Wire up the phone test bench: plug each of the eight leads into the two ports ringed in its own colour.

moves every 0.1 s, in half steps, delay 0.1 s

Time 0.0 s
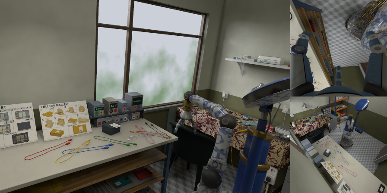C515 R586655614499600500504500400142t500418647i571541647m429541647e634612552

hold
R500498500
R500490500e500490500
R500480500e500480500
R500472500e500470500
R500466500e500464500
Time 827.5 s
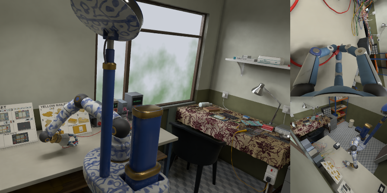C515 R390693610553546571583455467009t500487646i509505643m488507646e411606576

R525472520497480503500
R533462527496474501500
R537456531494472503500e557428523
R538454535494468503500
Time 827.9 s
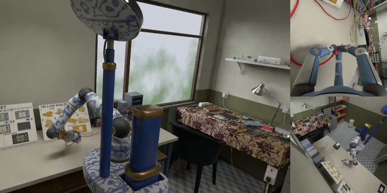C515 R395688614543548577587456479009t500487646i509505643m488507646e417595579

R542456540494468503500
R544454544494468503500
R545456551494468500500
R548458559494468500500
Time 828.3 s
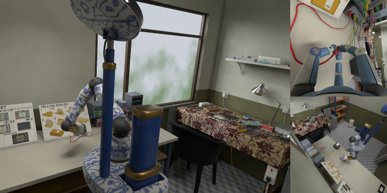C515 R404677624520552583590457505009t500487646i509505643m488507646e432579582

R551458565493468501500t500506497i499500499m505492496
R552458566494468503500i500501500m504493497
R551458568494468503500i500500499m505492496
R550460569493466501500e595454481
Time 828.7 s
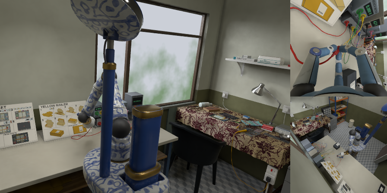C515 R414668638499555584586458528009t500487646i509505643m488507646e451564581

R551460571494466500500t500507496i498499499m507491495
R552462575494468500500t500509496i497498499m509490494
R555468581494468500500t500510495i495497498m510489493
R558474589496470501500t500511494i495497497m512488491
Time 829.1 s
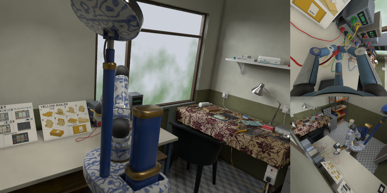C515 R425660654480559578576459550007t500487646i507504642m489507646e469556576

R558482592496472501500t500513493i494497496m513487490
R557488593497474500500i495497497
R557488596497474500500
R555488595497476500500i497498498
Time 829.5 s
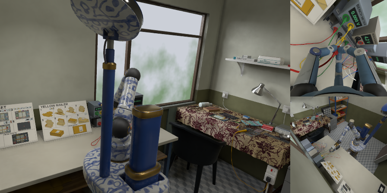C515 R436657671467561572565460564005t500487645i505503640m489507646e487559580

R555488598499476501500
R554490599499476501500
R552496600499480501500
R544504598499486501500
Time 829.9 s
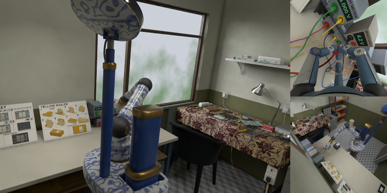C515 R450655694455564562551461577005t500487645i505503640m489507646e507574589

R533514595t500511494i498499499m511487491
R524522589501498501500t500510495i500500501m509488492
R511526574t500511494i499499499m511487491
R501530555t500513493i497498498m513486490
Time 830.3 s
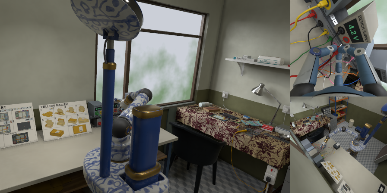C515 R457658713451564559547462580006t500487645i505503641m489507645e509594600

R493534541
R487536530501500499500i496498498
R486532523t500511495i499499500m510487492
R487526516t500509496i501501501m507489494
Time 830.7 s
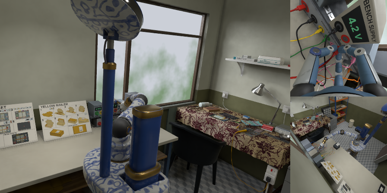C515 R456666721451564559547462580005t500487645i505503641m489507645e503606606

R492516508
hold
hold
hold
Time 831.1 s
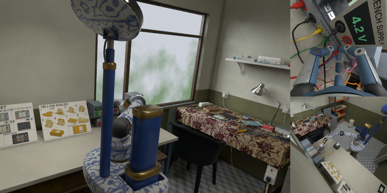C515 R455668723452564560547462580007t500487646i506504641m488507646e500611608

hold
R497496506501500501500
R494494511503500503500
R492496511504498504500
R492494511
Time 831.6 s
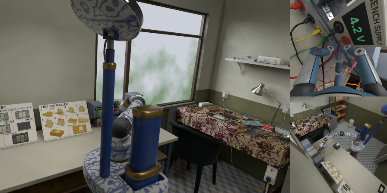C515 R454668724451563560547461579007t500487646i506504642m488507646e499612609

R496496507504500501500
hold
hold
hold
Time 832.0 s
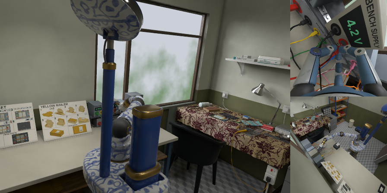C515 R453667726450561561547460579007t500487646i506504642m488507646e498614609

hold
hold
R497498503499500499500
R494498506497498497500
R493500507
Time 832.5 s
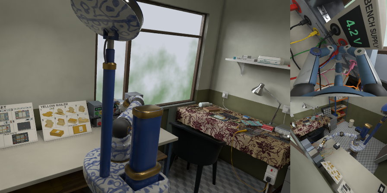C515 R453667726450561561547460579007t500487646i506504642m488507646e497614609

R493500510
R494500508
R493500507t500508496i502501501m505492496
R494498506t500506497i503502502m504494497
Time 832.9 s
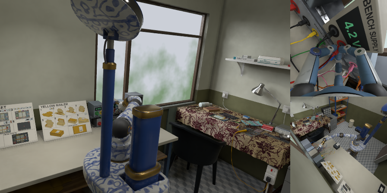C515 R451667728450562560546461579007t500487646i506504642m488506646e493616611

R496498507t500507496i501500500m507493496
Rt500508496i498499499m509492495
Rt500509495i496497497m511491493
Rt500510495i495497497m512490492
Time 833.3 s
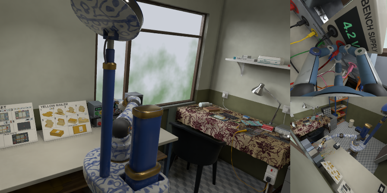C515 R451667729450562560546461579008t500487645i507504642m487506646e491618611

Rt500512494i495497497m514489491
Rt500515492i492496495m518487488
R494502503503500503500t500521487i485491488m526483480
R493502504504500504500t500522486i484491487m526482479
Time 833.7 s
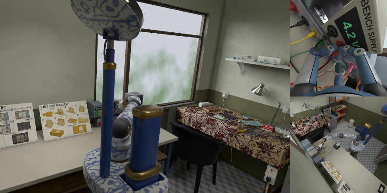C515 R451667729450562560546461579005t500488645i505503641m488506645e491618611

R493504507506500506500
R492504506506500506500i486492489
R492504506
Rt500523486i487493491m526482479
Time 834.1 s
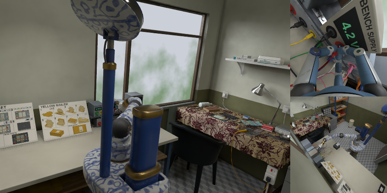C515 R451667729448558563548459578003t500488645i503502638m489506645e493619611

hold
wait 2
R493502507t499528481i482490485m532479471
Rt499529479i480489484m533478469
R490502507t499529479
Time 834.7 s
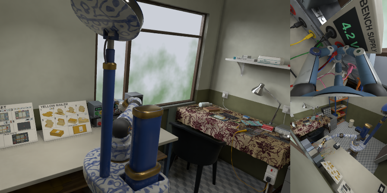C515 R451667730448558563548459578003t500488645i503501638m489506645e492619611

Rt499529479
R489504509
R489504511
R487504513t500529480i480489482m535481468
